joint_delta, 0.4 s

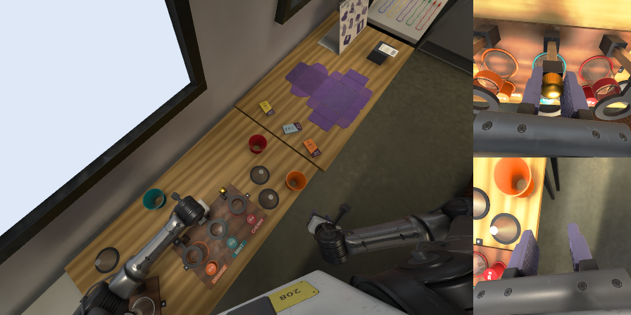R joints -5 64 -77 135 -19 -93 -50, 142 -330 229, 39 -39 -83, -70 -71 0, 40. L joints 15 28 -60 109 27 -92 84, 314 103 181, 1 0 -100, 39 -92 0, 26. Torso joints 639. Base. Head -20 69. Camera 212 -19 962, 34 -12 -93, -34 -94 0

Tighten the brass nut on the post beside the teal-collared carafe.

L602538367499566556134474 B500500500 E501500
